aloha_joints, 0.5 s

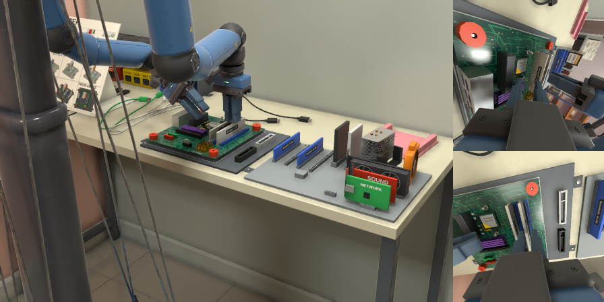R joints -13 2 91 0 -92 13, 439 -131 901, 0 0 -100, 0 -100 0, 15. L joints -8 6 68 54 -74 -7, 447 -12 891, 0 -78 -62, 0 -62 78, 26. Torso joints 845. Base. Camera -798 -1001 1489, 74 53 -42, 58 -82 -3
[-0.144, 0.105, 1.191, 0.939, -1.291, -0.131, 0.28, -0.231, 0.030, 1.584, 0.001, -1.609, 0.232, 0.16, 0.845, 0.000, 0.000, 0.000]

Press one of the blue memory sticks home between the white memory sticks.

[-0.144, 0.105, 1.191, 0.939, -1.292, -0.131, 0.28, 0.084, 0.020, 1.639, 0.002, -1.656, -0.082, 0.16, 0.845, 0.000, 0.000, 0.000]
